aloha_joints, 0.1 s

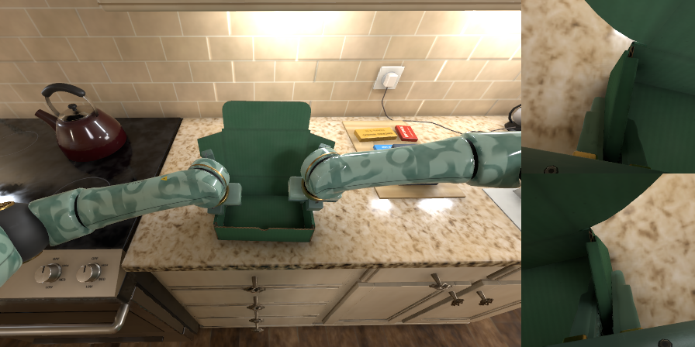R joints 91 31 -110 109 76 -82 114, 495 -120 39, 43 -1 -90, -3 -100 0, 9. L joints 64 30 -80 107 67 -100 105, 500 100 23, 47 -1 -88, -2 -100 0, 9. Torso joints 386. Base. Head 0 46. Camera 130 0 511, 70 0 -72, 0 -100 0
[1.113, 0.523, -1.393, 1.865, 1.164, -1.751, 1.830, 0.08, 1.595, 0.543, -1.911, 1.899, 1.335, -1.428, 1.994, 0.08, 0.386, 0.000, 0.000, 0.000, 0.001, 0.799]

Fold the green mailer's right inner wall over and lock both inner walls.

[1.101, 0.526, -1.399, 1.870, 1.120, -1.739, 1.843, 0.04, 1.594, 0.548, -1.911, 1.900, 1.326, -1.425, 1.994, 0.06, 0.386, 0.000, 0.000, 0.000, 0.001, 0.799]
